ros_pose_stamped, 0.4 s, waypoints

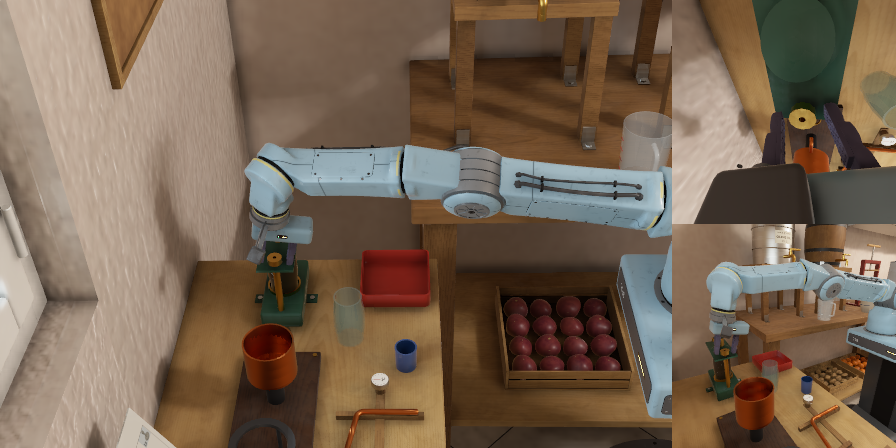R 828 -38 172, 21 -4 -98, -97 -12 -20, 40. Camera 544 1181 1224, 10 -78 -62, -100 -7 -6
pose: {position: {x: 0.8282, y: -0.0378, z: 0.1721}, orientation: {x: -0.741, y: 0.663, z: -0.091, w: 0.054}}
gripper: {position: 0.0403}

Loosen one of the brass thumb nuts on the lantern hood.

pose: {position: {x: 0.8233, y: -0.0535, z: 0.1704}, orientation: {x: -0.393, y: 0.914, z: -0.015, w: 0.104}}
